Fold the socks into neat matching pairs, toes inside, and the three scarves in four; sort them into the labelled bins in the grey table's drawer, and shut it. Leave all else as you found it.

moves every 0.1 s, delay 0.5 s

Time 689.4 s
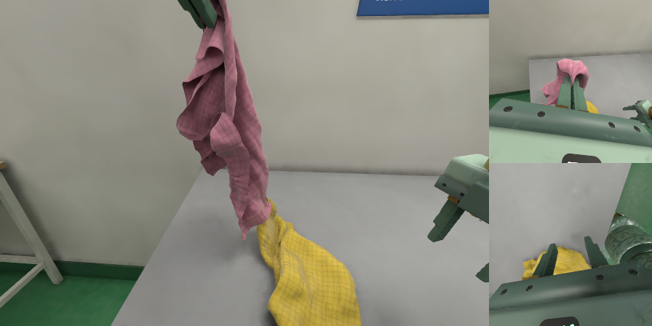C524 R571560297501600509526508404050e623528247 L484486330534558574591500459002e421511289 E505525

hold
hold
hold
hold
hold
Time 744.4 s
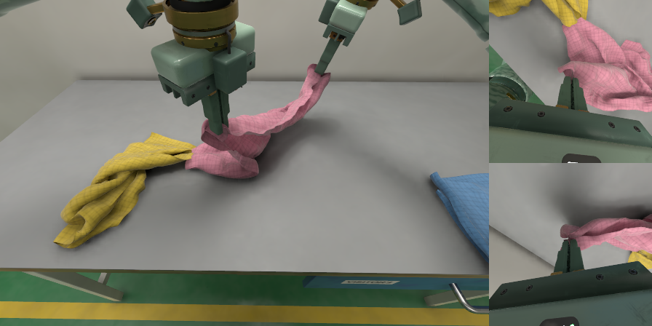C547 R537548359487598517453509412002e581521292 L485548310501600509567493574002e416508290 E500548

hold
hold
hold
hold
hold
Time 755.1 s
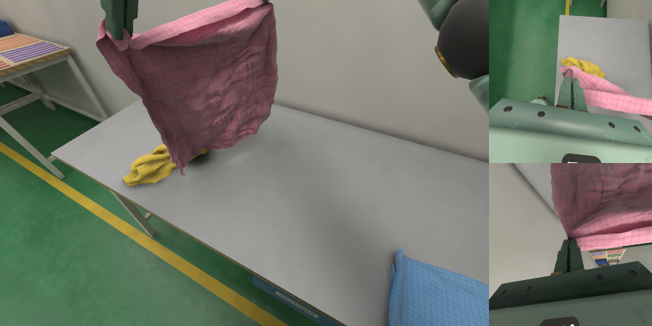C547 R506520383462578549435515425002e553511297 L455520323450582527559509580002e420479273 E500548

R509509496 L512509493499500499500
R509509496499500499500 L511509492
R509510495499500499500 L512509492500499499500
R510511494499499499500 L513510492500499499500
R511512494499499499500 L514511492499499499500
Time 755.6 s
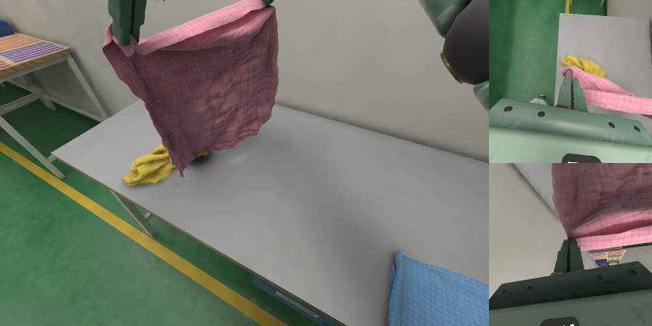C547 R508522382462579549436516425002e557513298 L458522322449582527559510580002e421479274 E500548

R511512494499500498500 L514512492499499498500
R511513494499500498500 L515513491
R511514494499499498500 L515513490
R512514494 L515513491500499499500
R513515493499499498500 L516514491500499498500
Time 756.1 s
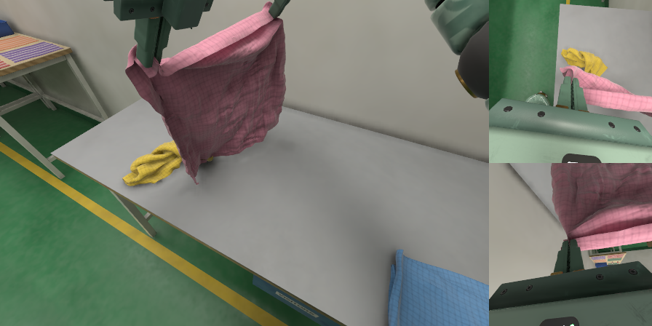C547 R513528380463580547437516424002e566518299 L465528318451583526558509581002e426479275 E500548

R513515493498499498500 L516515491499499497500
R513516493499499498500 L516516490499499497500
R513516493499499497500 L516517491500499497500
R514517493499499497500 L517517491500499497500
R514517494499500497500 L517518491500499497500
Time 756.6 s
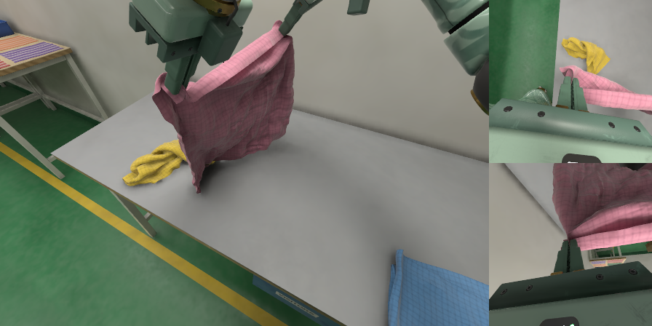C547 R519535377465582546438517423002e575524298 L473535314453584525557507582002e431480277 E500548

R515518494499500497500 L518519490500499497500
R515519493499499497500 L517519491500499497500
R515519493499499497500 L517519491500499497500
R515520493499499497500 L517519491500499497500
R515520493500499497500 L518520491500499497500
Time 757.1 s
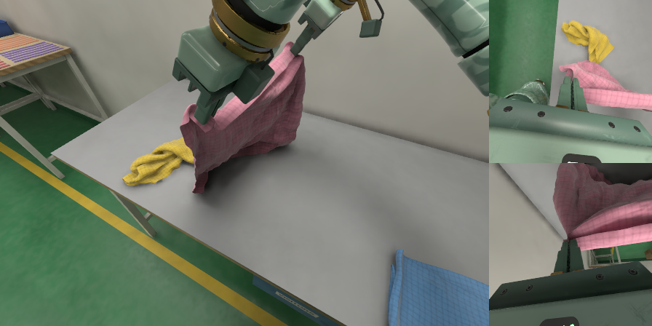C547 R527545374469584544440518422002e584530297 L483545309457587524556505583002e437484280 E500548

R515520493500499497500 L518520490499499497500
R514520493499499497500 L517520490500499496500
R513520493499499497500 L517520491500499496500
R513521494499499497500 L517521491500499496500
R514521494498499496500 L516521491500499496500
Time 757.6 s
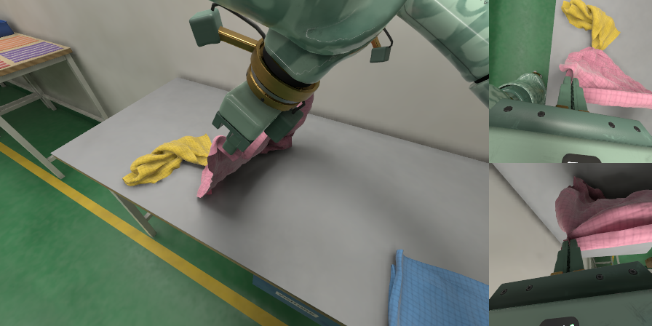C547 R535556370473587542443520421002e592536293 L493556305461589523554502584002e445488284 E500548

R512521493498499496500 L516521491499499496500
R512521494499500497500 L516521491499499496500e509516508
R512522494499500497500 L516522491500499496500
R512522494499499496500 L515522491500499496500
R512521494499499496500 L515521491500499496500
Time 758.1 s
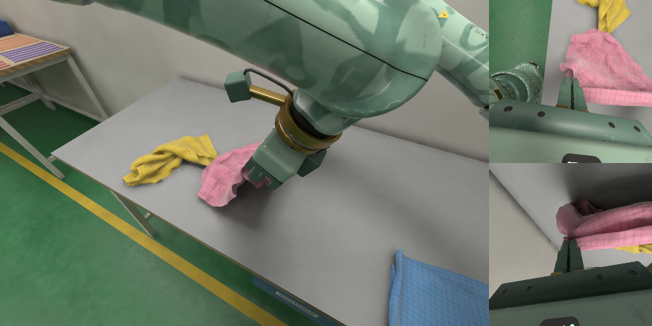C547 R543568367477589539446522419002e598541290 L502568300467591523552498585002e452494287 E500548

R512520494499499497500 L515521491500499496500
R512520494499499497500 L515520491500499496500
R512520494499499496500 L515520491499499496500
R513519493499499496500 L515519492499499496500
R513518493499500497500 L515518492500499497500
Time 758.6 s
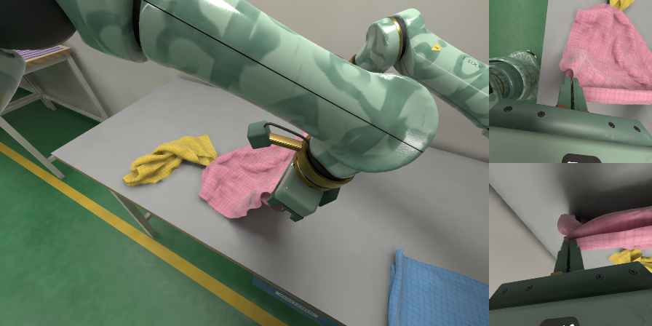C547 R549581364482591537448523418002e603546286 L511581295473594521550495586002e459503290 E500548

R514517493499500497500 L515517491500500497500
R514517493499500497500 L515517491500500496500
R514516493499501497500 L515516491499500496500
R515515493498501497500 L514515492499501496500
R514514493498500497500 L514515492500501497500e507519502
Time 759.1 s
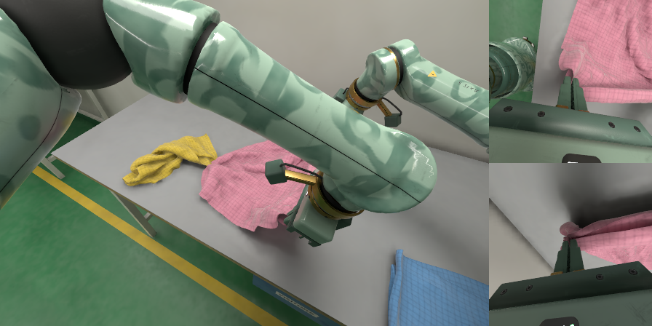C547 R556592360487593534451524416002e607550283 L520592291478595520548492587002e466511291 E500548

R514514492499500497500 L514514492500500497500e507525503
R514513492499501497500 L514513492499500497500e503526504
R514512493499501498500 L513512493499501497500e504523502
R513512494499500498500 L512511493500501497500e503526502
R513510494499500498500 L512510493500500497500e502534502
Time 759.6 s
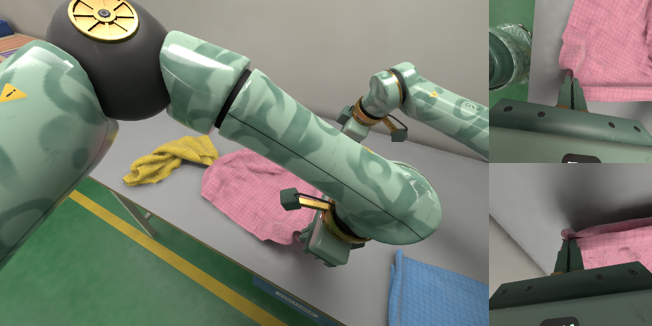C547 R564601356492595531452524416002e610553279 L528601287485597520548489587002e472519291 E500548

R512509493499501498500 L511510494e500539501
R512509494499501498500 L510509494500500498500e499542499
R511509494500500498500 L509508494500501497500e498544497
R509507495500500498500 L508507496e499542494
R505503497 L504505498500500499500e500527494
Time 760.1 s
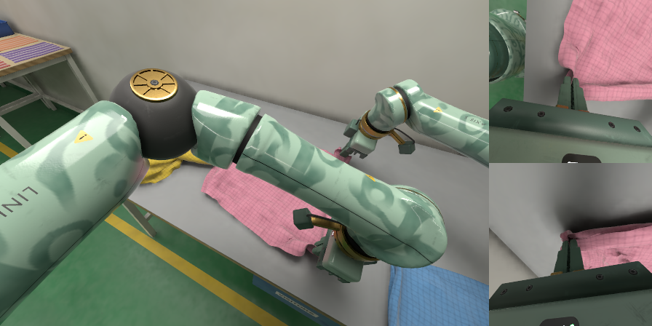C547 R572608353496596529453524415002e614554275 L535608283491598519548488587002e474535292 E500548

R502501499
hold
hold
hold
R500500500498500500500 L500500499499500500500
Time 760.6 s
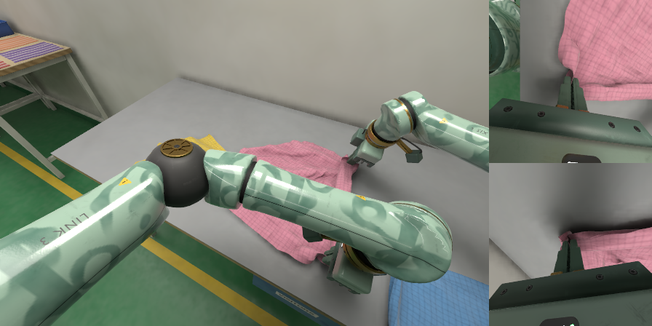C547 R577613350499596528453525415002e616555272 L540613281494598519548487587002e474555290 E500548

R500501499495500500500 L500501498498500499500
R500503499493500501500 L501503498497500499500
R500503499492500501500 L501503498496500499500
R501503498491499501500 L501503497496500498500
R501503498491499501500 L501503498496500498500
R500503498491500501500 L501504498496500499500
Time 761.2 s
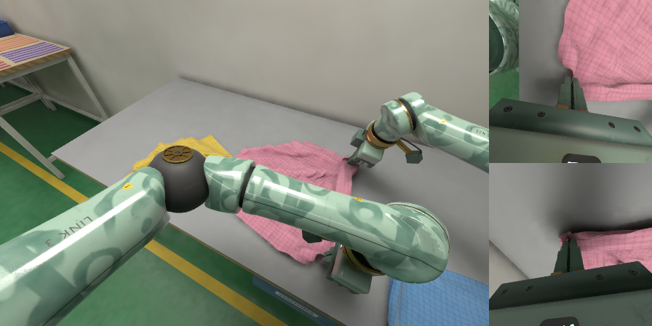C547 R577613350499597526453522415002e615555273 L540613281494598518548487587002e473556290 E500548

R501504498491500501500 L501503498496500499500
R500504498492500501500 L501503498497500498500
R500502499494500501500 L500502498498500499500
L500501498
L500500499499500500500
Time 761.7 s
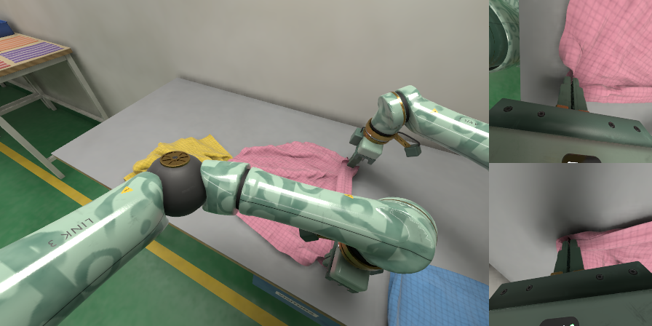C547 R578615349497600509453507412002e610554279 L541615280497599511547492588002e472559290 E500548

hold
hold
L500500499
R500501499
hold
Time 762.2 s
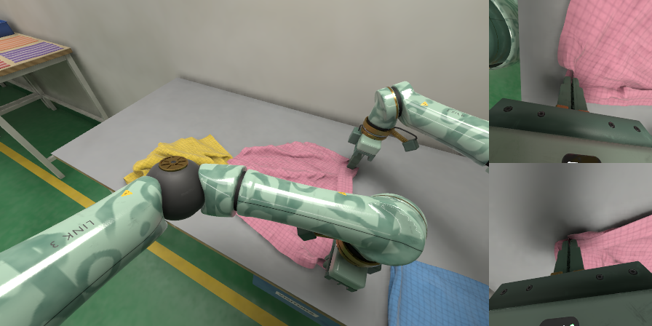C547 R578616348496600498453496412002e607554282 L541616279498600507547495588002e471561290 E500548

R500500500 L500500499
R501500501500500500511 L499500498500500499511
R501500502 L499500497
R501500503500500500513 L498500497500500500507
R502499504 L498500497
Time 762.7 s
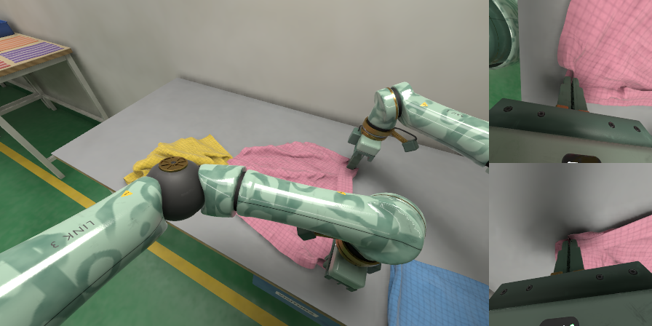C547 R578617348496600499453497412002e607554281 L541616279499600506547495588002e471561290 E500548

R502499504500500500508 L498499497500500500509
R502499504 L498499496
R502499503500500500509 L498500496500500500508
R502500503 L498500496
R502500504500500500509 L498499496500500500509
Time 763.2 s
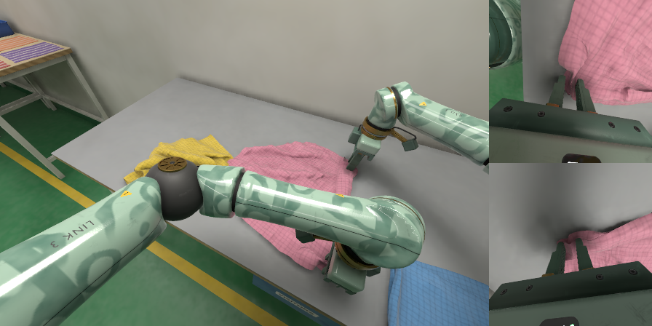C547 R579617350496600498453496412020e606554282 L541617278499600506547495588020e471561290 E500548

R502499504 L498499496
R502499503501500500509 L498500496500500500509
R502499503 L498500496
R502499503 L498499497
hold
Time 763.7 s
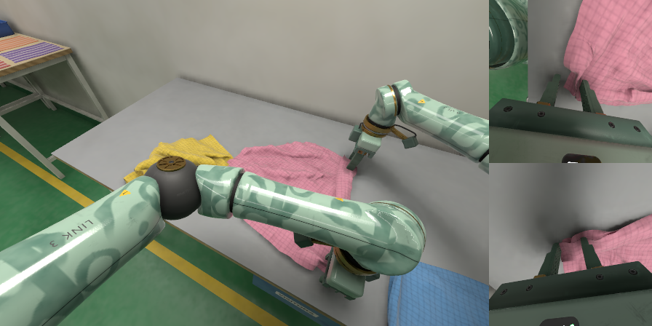C547 R580617352496600498453496412046e604554284 L540617276499600506547495588046e470561290 E500548

hold
L500500499
hold
R500495499 L500495499
R499487499 L499487499
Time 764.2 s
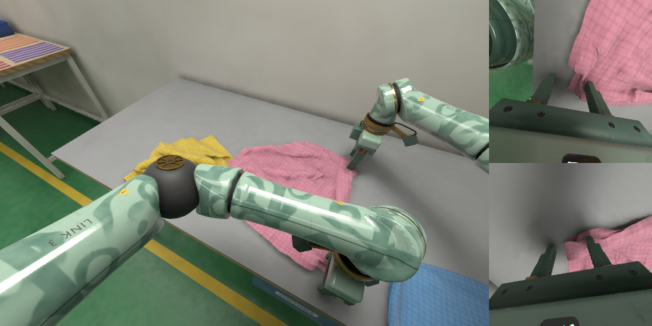C547 R581617354496600499453497412055e603553285 L539617275499600506547495588055e470561291 E500548

R499479500 L498480500
R499476500 L497477501
R499476500 L496477501
R498477500500499500500 L495477501500499501500
R497479501500498499500 L493478502500497500500
R497481502501496499500 L490480504499494500500
R495482502501494498500 L485480506499491500500e487485508
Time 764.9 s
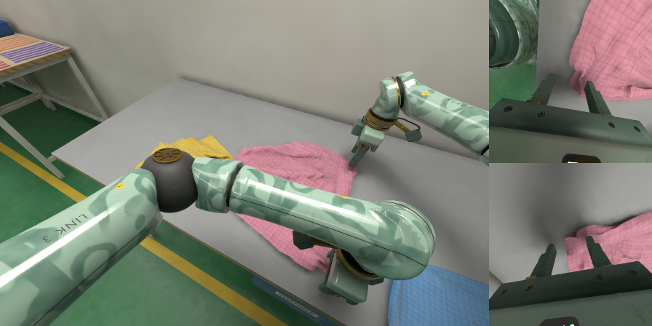C547 R581610354496600499453497412055e604550285 L538610275499600506547495588055e469555293 E500548

R494482502502493498500 L481480507499490500500
R493482502502493498500 L477480509499489500500
R492482502502493498500 L473480511499489500500
R490484503502493498500 L469481514498489500500
R489485504502492498500 L466482516498489500500
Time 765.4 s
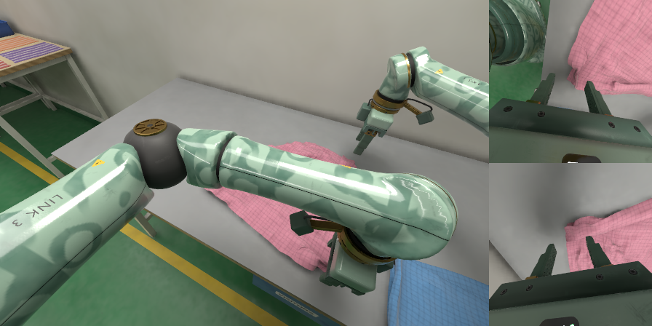C547 R579599355497600500457498410055e604544286 L534598277499600505541495591055e465546296 E500548

R487486504502492498500 L464484516499489500500e461488506
R487486504502492498500 L463486517499488500500e460491503
R487488504502492498500 L463487518498488500500e460491501
R487489504502492498500 L465490517498488500500
R487491503502493498500 L466492517499488500500
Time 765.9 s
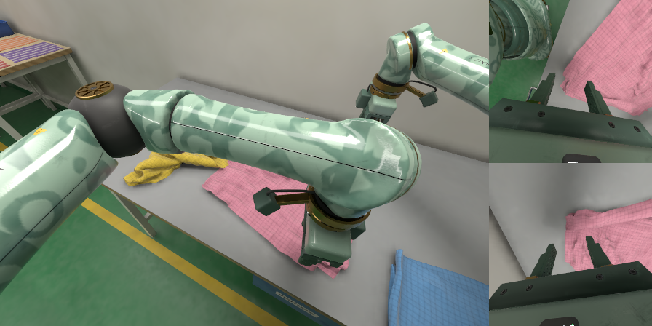C547 R575589356501600503470503405055e602539287 L520587283499600503521497598055e448535301 E500548

R487490504502493498500 L468493518500489501500
R486491503501493498500 L469494517500490501500
R485492503501493499500 L470495518500490500500
R484492504501493499496 L470495519500490500496e472500492
R484492504502493498500 L471495519500490501500e475501492
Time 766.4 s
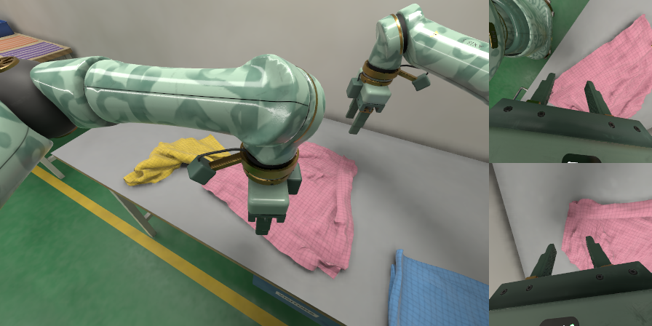C547 R568583359504600507485507401055e598535290 L500580292500600500498500600055e426530301 E500548

R484493503502494498500 L472496519500490501500
R484495503501494499500 L473496520500490501500
R484495503501494499500 L474497520500490500500
R484495502501494499500 L475497519500491500500
R485495502501494499496 L476497518500492500496
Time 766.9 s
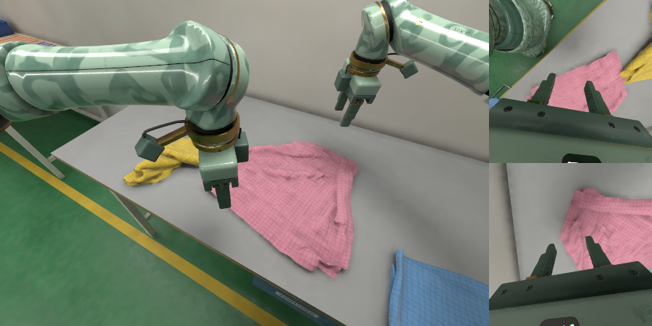C547 R560578361506599510499510400051e593532293 L483577303500600500478500598051e410529297 E500548

R485496502501495499500 L478498517501492501500
R486498502501495499500 L480499517501493501500
R487498502501496499500 L481499516500494500500
R488498502501496499500 L482499514500494500500
R488499502501496499500 L485499513500494500500
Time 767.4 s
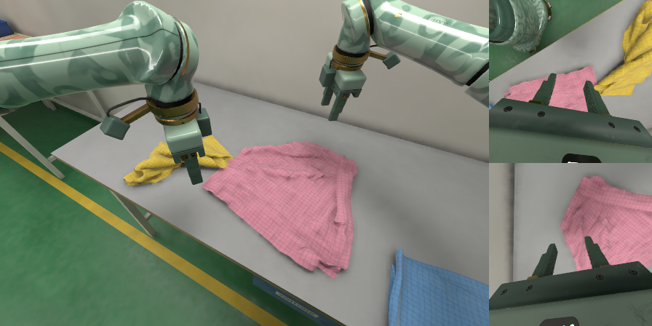C547 R551576363507599513511512401050e587530296 L468575314500600500461500592051e399529292 E500548

R492500501 L489499509500496500500
R497500500500499500500 L495499504
hold
hold
R500499499
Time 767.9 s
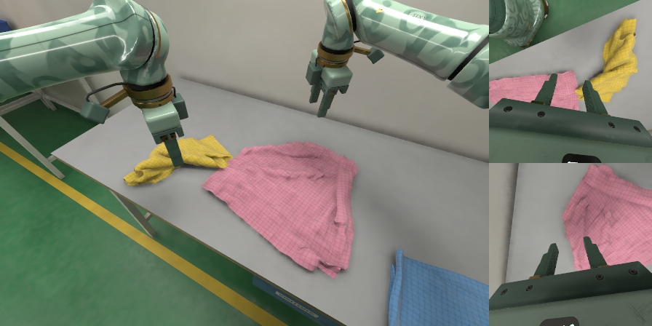C547 R543575364508599515520513403047e581529298 L457575322500600500449500586047e394529289 E500548

R500499500500499500500 L503500499
R500500501501496499500 L507500499501500500500
R499500501501494498495 L510500499
R499500501501492498500 L512501499
R498500502501492499500 L513501499
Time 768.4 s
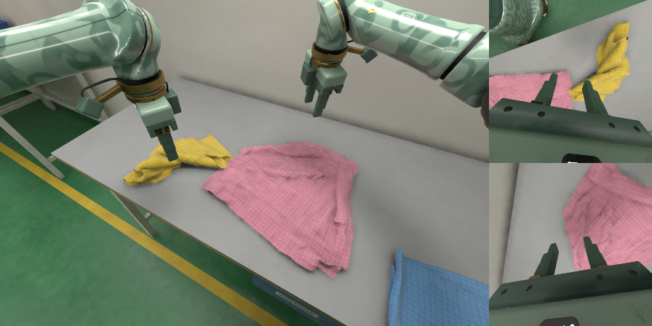C547 R542575365508598515521513403047e581529298 L455575324500600499447500585047e393529289 E500548

R499501503501491499500 L515501499
R499501503501490498495 L516501500501500499500
R498500503502490498500 L516501499
R498500503502490498500 L517501499
R499501503502489498500 L518501499501499500500e514503507
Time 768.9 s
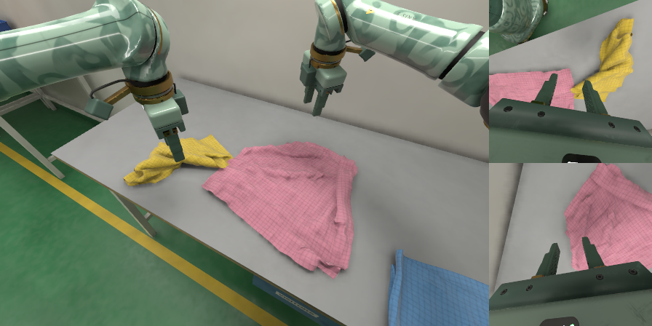C547 R542575366509598517531514406042e580529298 L460576324500600500447500585047e397529291 E500548

R498501503502488498494 L519501499
R498501503502488497500 L520501499501500499500
R498501503502488497497 L520501500
R498500503502487498500 L520501500
R498501504501487498496 L521501499501500500500
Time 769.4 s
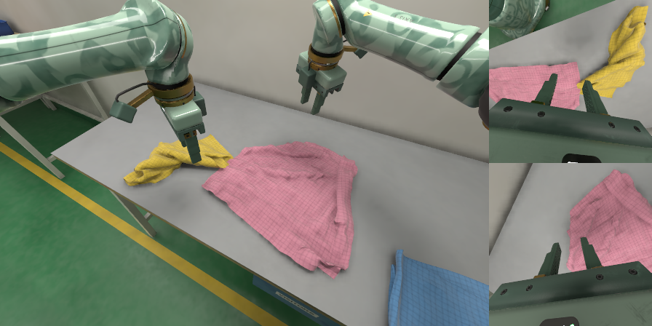C547 R541576368509597521549514414037e580529298 L469576324500600501447499585047e404530295 E500548

R497501504501487497500 L521501499502500499500
R497501503502486497497 L521501499
R497500503502486498500 L521501499
R498501504502487498497 L522502499501500500500
R498501504502487497500 L522502499
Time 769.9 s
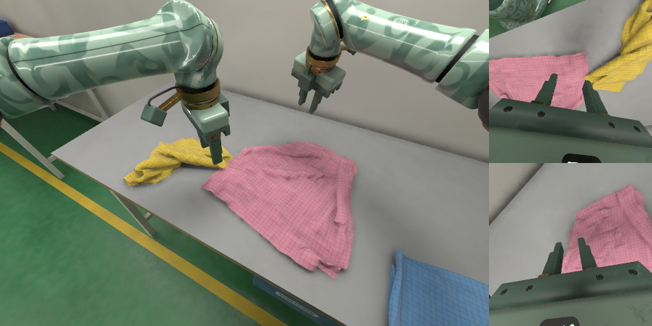C547 R540577370508596526569513429024e580529298 L480577324501600502447498585047e414529298 E500548

R497501503502487497497 L521501499501500499500
R497500503502487498500 L521501500
R497501504502487498496 L520501499501500499500
R498501504502487498500 L520501499
R497501503502488498500 L519501499501500499500e517504501
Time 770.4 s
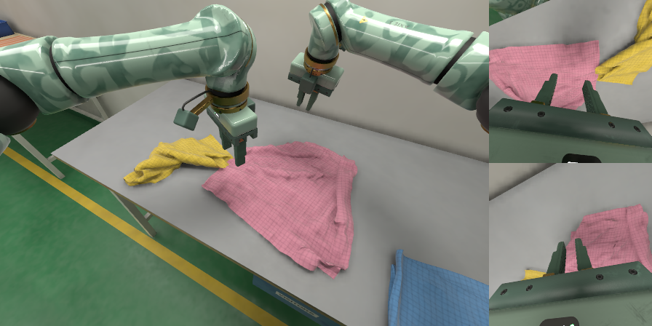C547 R538578372506595530586511450018e580530298 L492579324501600504447497585047e424530301 E500548

R498500503502489498500 L519501499e517505501
R498500503502489497497 L519501499
R498500503502489497500 L518502500501500500500
R497500502502489498500 L516501500
R498500502501490499500 L515501499501500499500
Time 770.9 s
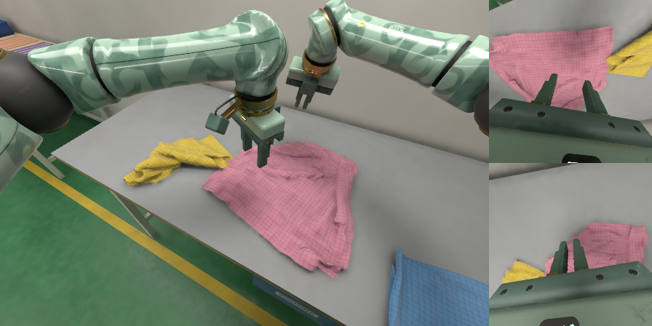C547 R537579374502594533596507473011e580531298 L504580324502600505447497585047e434530302 E500548

R498500502501491499494 L515501499
R498501502501492498500 L514501499501500499500
R499501502501492498500 L512500499
R498500501501493499500 L510500499501500500500
R499500500501495499500 L507500499
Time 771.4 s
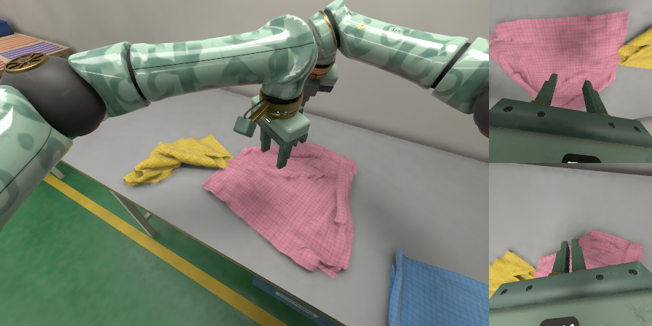C547 R535579376499593536600503494006e580531298 L513580324503600507447496585047e443531302 E500548

L504500499
R500499500
hold
hold
R500502499 L500501500
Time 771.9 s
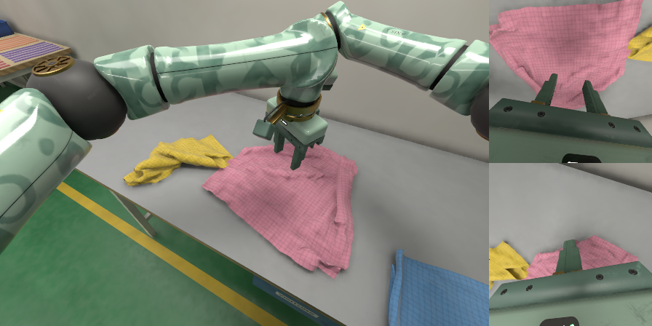C547 R534580377496593537600500509000e580532298 L520581324503600508447495584047e449531301 E500548

R500508500e502508502 L500507500e499505503
R500516500e504515505 L500515500e498510506
R500523501e506520506 L499522501499500500500e497515508
R500526501499500500500e506522506 L499525501e497518508
R499524499e506521506 L500524499e498518509
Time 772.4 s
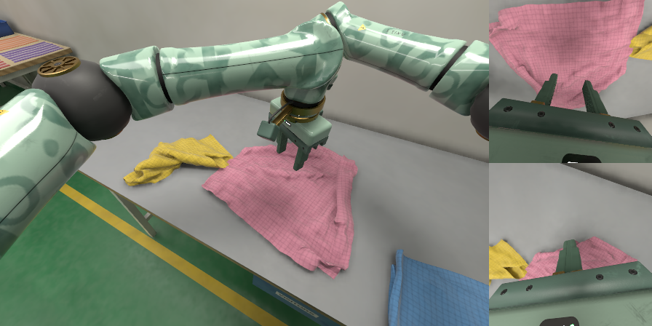C547 R534580378496593537599500510000e580532298 L521581324503600508447495584047e449532301 E500548

R499520499e508520506 L500520499e498516509
R500519500e508521506 L500520500e498516509
R500518500e508521506 L500520500e499516509
R500519499e508521506 L500519499e499516509
R500520499e508521506 L500519499e499515509
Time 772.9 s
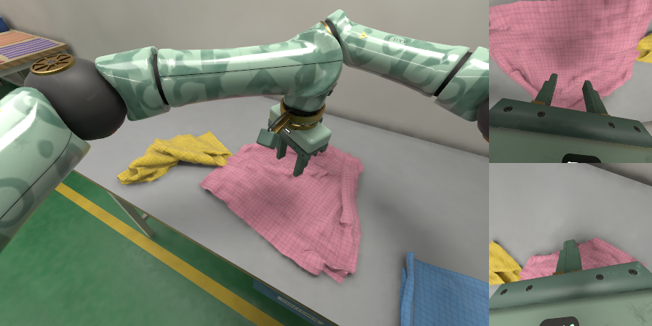C547 R534583373496593536599500510000e583534297 L521584320503600507447496584047e448531300 E500548

R499519499e508521506 L500519498e499514509
R500517499e508521506 L500519499e499513509
R500513498501500500500e508518506 L500514499e499510508
R500506498e507513504 L500507498e499504505
R500499498 L500501498501500500500e499497501
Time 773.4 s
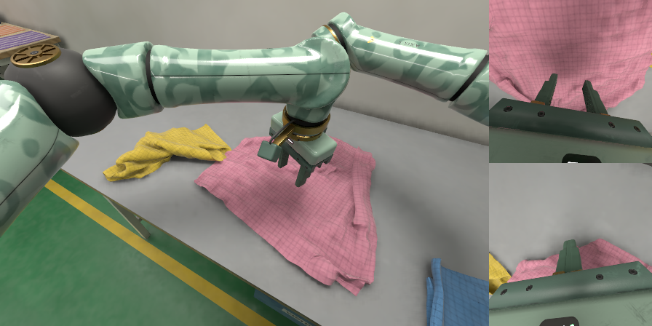C547 R534582367496593536599500510000e587533294 L521583313503600508447495584047e447528298 E500548

Le500496499
hold
hold
hold
R500503500 L500502499
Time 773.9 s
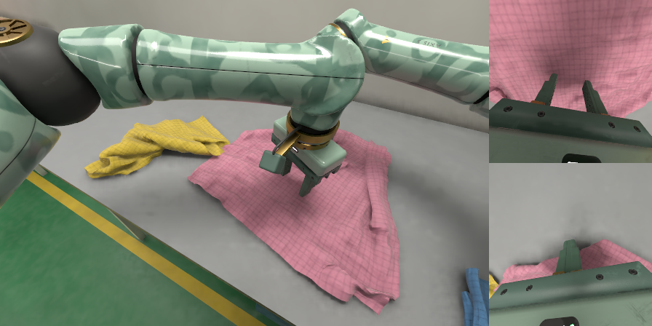C547 R535578360496593537600500510000e590530290 L521579307504600508447495584047e447520295 E500548

R500506499 L500504499
R499509500 L500507500
R499509500 L500508499
R500508500 L499507499
R500507499 L499506500
